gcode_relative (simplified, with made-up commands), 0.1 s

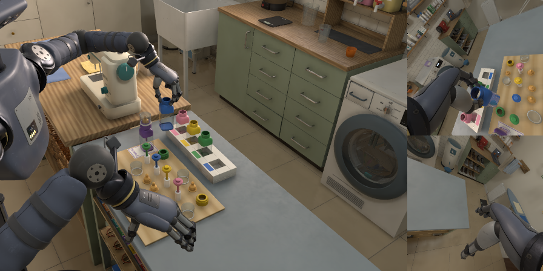R 474 -384 379, 0 0 -100, 100 0 0, 96, tips 15 -12 123, 21 106 124, 4 106 125, -13 107 122, -28 104 102. L 477 306 297, -1 -1 -100, -96 29 1, 27, tips 15 -24 124, 24 -65 125, 6 -66 125, -10 -42 57, -22 -42 51. Base. Camera 506 -902 987, 7 82 -57, 100 -6 4

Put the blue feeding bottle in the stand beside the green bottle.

T2 G91 G1 X23.1 Y-5.8 Z-3.4 A0.0 B0.0 C1.0 S11.5
